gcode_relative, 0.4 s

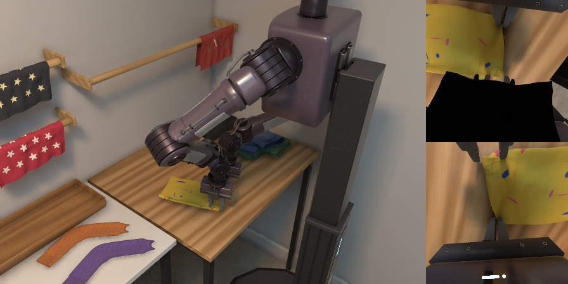R 302 -13 818, 4 5 -100, 96 28 5, 4. L 266 105 832, 8 -12 -99, -96 -29 -4, 30. Base. Camera -292 1059 1822, 44 -72 -54, -85 -53 3

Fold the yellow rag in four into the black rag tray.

T1 G91 G1 X0.0 Y0.0 Z0.0 A0.0 B0.0 C0.0 S5.9
T2 G91 G1 X0.1 Y2.8 Z2.4
